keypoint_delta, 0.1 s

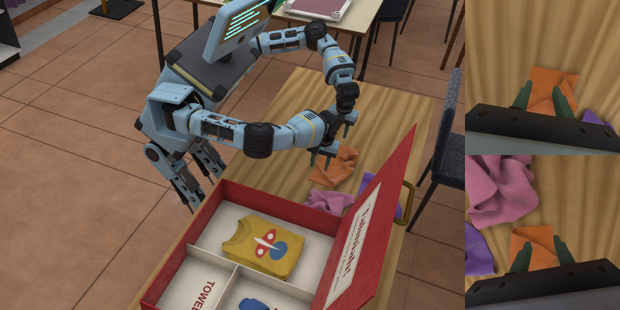R 335 1173 1234, -2 100 0, -93 -2 36, 44. L 447 1173 1429, 0 100 0, 87 0 -49, 40. Base. Camera 2056, 0 67 74, 100 0 0

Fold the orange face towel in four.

R501501502500501496502501502 L498502503501500502498500496 B500500500
